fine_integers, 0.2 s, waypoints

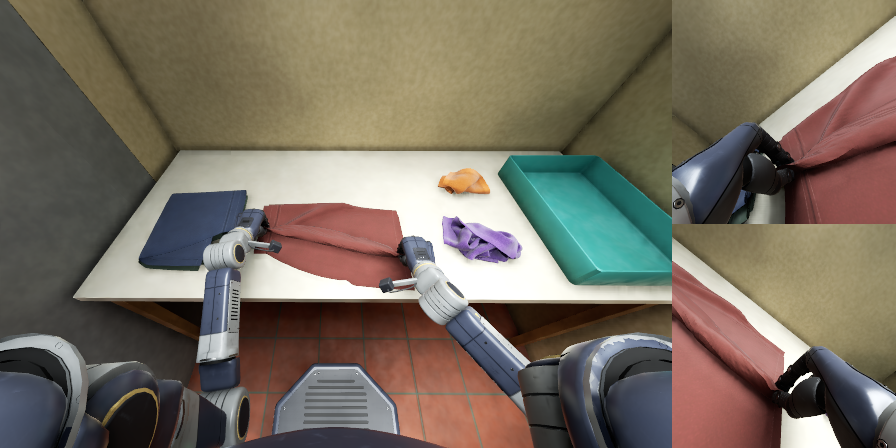R 455 -196 39, 42 -1 -91, 91 -1 42, 0, tips 17 38 125, 21 53 126, 8 51 126, -13 47 121, -28 48 109. L 555 231 34, 41 0 -91, -91 1 -41, 1, tips 14 -37 125, 22 -52 126, 5 -54 127, -12 -47 122, -28 -49 109. Base. Head 0 52. Camera 108 -1 621, 62 0 -79, 0 -100 0
45460,-19604,3859,19901,19675,4362,0,1728,3804,12490,2145,5271,12632,849,5100,12579,-1252,4668,12118,-2761,4842,10948,55535,23108,3365,-19775,19977,-4305,86,1421,-3719,12492,2198,-5215,12623,477,-5395,12698,-1243,-4711,12200,-2771,-4868,10932,0,0,0,-8,9022

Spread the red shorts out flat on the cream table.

44581,-19633,3223,19751,19524,4595,0,2071,7851,10197,1868,2807,11429,489,3916,11896,-1248,4737,12156,-2753,4838,10949,54965,23178,2937,-19568,19771,-4607,0,2034,-7840,10247,1815,-2726,11451,499,-3973,11934,-1239,-4718,12191,-2755,-4950,10922,0,-3,-1,-13,9024
